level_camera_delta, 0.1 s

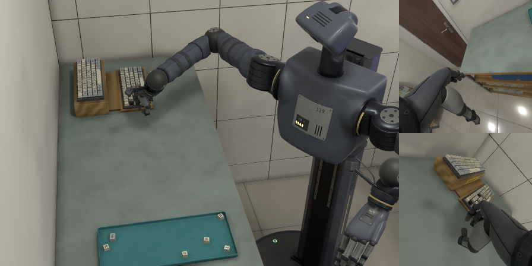R -209 1226 1743, 0 100 1, -52 -1 85, 9, tips 18 30 106, 18 64 108, 6 44 74, -10 40 65, -21 39 60. L 380 1061 922, 0 100 0, 68 0 74, 96, tips 15 12 123, 21 -106 124, 4 -106 125, -13 -107 122, -28 -104 102. Base. Camera 1284, 0 61 80, 100 -1 0

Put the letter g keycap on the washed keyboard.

R514500447499488500501t500500500i500500500m500500501r500500501l500500500 L500500500 B500500500
